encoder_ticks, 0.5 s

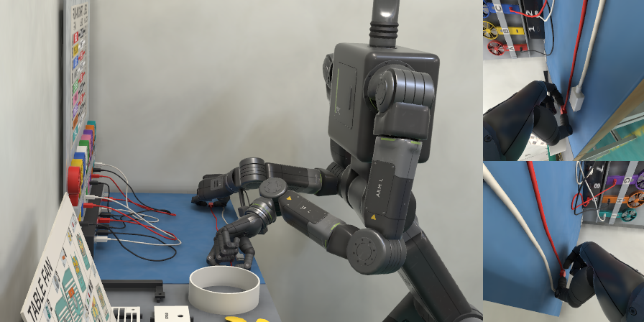R joints -12 12 -15 116 -47 -78 7, 338 -340 2, -6 -76 -64, 100 -9 1, 7, tips 16 31 107, 18 63 108, 6 43 74, -10 40 66, -21 39 59. L joints 6 12 -54 108 -49 -103 22, 338 163 3, 4 76 -65, -100 4 -2, 4, tips 18 -34 104, 21 -62 105, 6 -43 70, -10 -40 62, -21 -39 56. Torso joints 339. Base. Camera 551 1601 601, -15 -96 -23, -99 14 6
1912,2188,1877,3371,1513,1159,2131,7,16,31,107,18,63,108,6,43,74,-10,40,66,-21,39,59,2119,2185,1438,3277,1488,875,2301,4,18,-34,104,21,-62,105,6,-43,70,-10,-40,62,-21,-39,56,339,0,0,2048

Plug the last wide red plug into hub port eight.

1909,2189,1876,3364,1517,1159,2132,0,18,36,106,19,57,108,6,44,74,-10,41,66,-21,39,59,2116,2184,1434,3269,1495,876,2300,0,20,-52,95,22,-43,95,7,-44,64,-9,-41,57,-21,-41,52,338,0,0,2048
